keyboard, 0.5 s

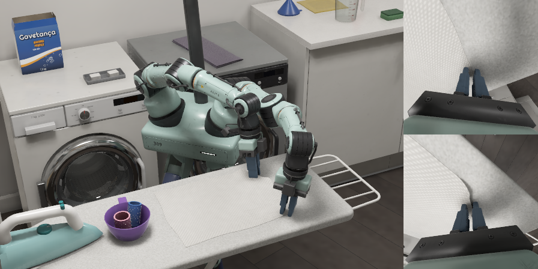R 132 1107 1701, 10 98 -17, 39 12 91, 13. L 212 1108 1501, -13 99 1, 91 12 -39, 13. Camera 2002, -1 49 87, 100 3 0

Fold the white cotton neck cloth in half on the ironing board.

R> d2 r1 w3 i4 l2 x13 L> d3 r1 s1 k2 l4 x13
